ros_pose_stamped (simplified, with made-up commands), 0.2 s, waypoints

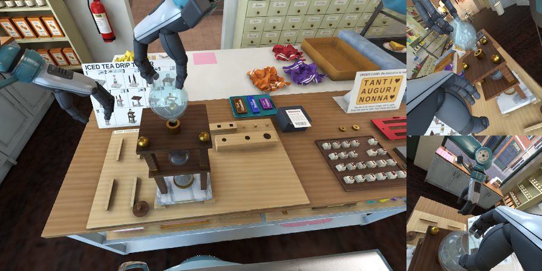R 428 36 1241, 0 0 -100, 50 87 0, 44, tips 14 18 124, 24 77 125, 6 77 125. L 466 231 1123, 0 0 -100, -26 97 0, 36, tips 16 -21 124, 24 -72 125, 6 -72 125. Base. Camera 118 -7 1443, 63 -6 -78, -10 -100 0
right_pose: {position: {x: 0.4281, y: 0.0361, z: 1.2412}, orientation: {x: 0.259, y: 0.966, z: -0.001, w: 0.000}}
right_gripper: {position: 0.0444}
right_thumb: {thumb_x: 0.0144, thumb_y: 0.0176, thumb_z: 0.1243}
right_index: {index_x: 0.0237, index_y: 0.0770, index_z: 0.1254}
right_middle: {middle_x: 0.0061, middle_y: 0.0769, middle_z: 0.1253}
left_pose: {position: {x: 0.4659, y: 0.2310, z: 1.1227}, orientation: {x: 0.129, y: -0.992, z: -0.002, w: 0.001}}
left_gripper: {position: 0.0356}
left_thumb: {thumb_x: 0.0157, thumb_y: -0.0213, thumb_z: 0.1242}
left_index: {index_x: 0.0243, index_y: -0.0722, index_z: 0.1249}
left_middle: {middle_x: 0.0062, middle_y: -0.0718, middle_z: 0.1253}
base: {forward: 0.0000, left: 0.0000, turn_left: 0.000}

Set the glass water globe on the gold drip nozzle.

right_pose: {position: {x: 0.4272, y: 0.0363, z: 1.2386}, orientation: {x: 0.259, y: 0.966, z: -0.002, w: 0.001}}
right_gripper: {position: 0.0306}
right_thumb: {thumb_x: 0.0164, thumb_y: 0.0360, thumb_z: 0.1211}
right_index: {index_x: 0.0226, index_y: 0.0674, index_z: 0.1241}
right_middle: {middle_x: 0.0061, middle_y: 0.0666, middle_z: 0.1230}
left_pose: {position: {x: 0.4655, y: 0.2308, z: 1.1227}, orientation: {x: 0.129, y: -0.992, z: -0.002, w: 0.000}}
left_gripper: {position: 0.0355}
left_thumb: {thumb_x: 0.0164, thumb_y: -0.0208, thumb_z: 0.1242}
left_index: {index_x: 0.0243, index_y: -0.0730, index_z: 0.1258}
left_middle: {middle_x: 0.0060, middle_y: -0.0717, middle_z: 0.1255}
base: {forward: -0.0007, left: -0.0001, turn_left: 0.000}
